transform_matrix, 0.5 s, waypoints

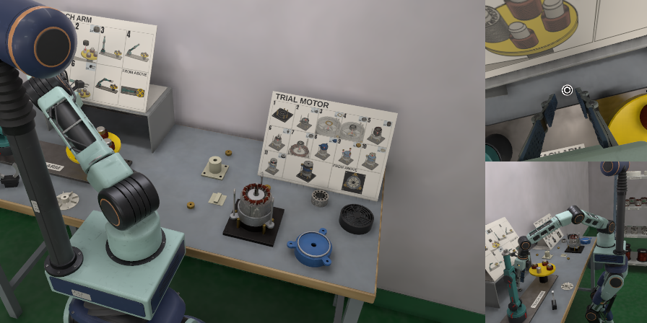R 517 490 74, 25 -1 -97, 1 -100 1, 46. Base. Camera -639 -455 1057, 75 21 -63, 29 -96 3
matrix: 0.967 0.015 0.254 0.517 0.016 -1.000 -0.005 0.490 0.254 0.009 -0.967 0.074; gripper: 0.046
base: 0.000 0.000 0.000

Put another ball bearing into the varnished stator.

matrix: 0.964 0.014 0.265 0.532 0.014 -1.000 0.003 0.486 0.265 0.000 -0.964 0.027
